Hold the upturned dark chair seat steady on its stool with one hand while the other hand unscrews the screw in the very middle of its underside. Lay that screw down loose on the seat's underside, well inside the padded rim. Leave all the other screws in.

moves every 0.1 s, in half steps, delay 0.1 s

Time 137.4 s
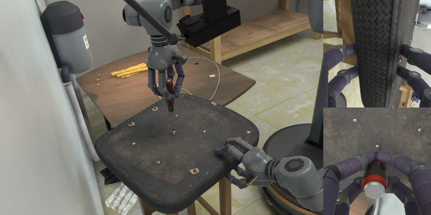C533 R489624462500600500428500431000t523490676i522508674m478507674r478490674e527567560 L532676429446542573474409533063t522546675i522463675m478464675r478545675e665623414

R498498500500600500500
R498498500500600500500e500498500
R500498500500600502500
R500498500500600502500
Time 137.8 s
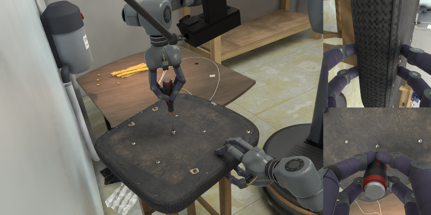C533 R489624462501600500400501499000t523490676i522508674m478507674r478490674e527568560 L532676429446542573474409533063t522546675i522463675m478464675r478545675e665623414

R502500500500600500500
R500500500500598500500
R500500500500598500500
R500498500500600500500
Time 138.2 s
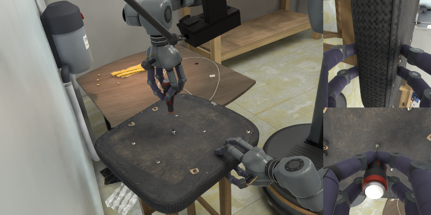C533 R489624462500600500426500568000t523490676i522508674m478507674r478490674e527568560 L532676429446542573474409533063t522546675i522463675m478464675r478545675e665623414

R502498500500600500500
R502500500500600500500
R500500500500600500500e500494502
R500498500500600500500
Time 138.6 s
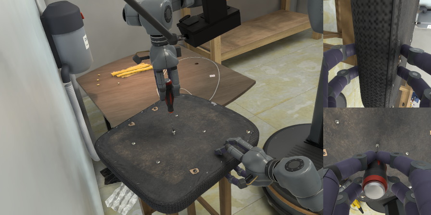C533 R489624462500600500493500600000t523490676i522508674m478507674r478490674e527569560 L532676429446542573474409533063t522546675i522463675m478464675r478545675e665623414

R500498500500598500500
R500500500500598500500
R500500500500600498500
R500500500500600498500
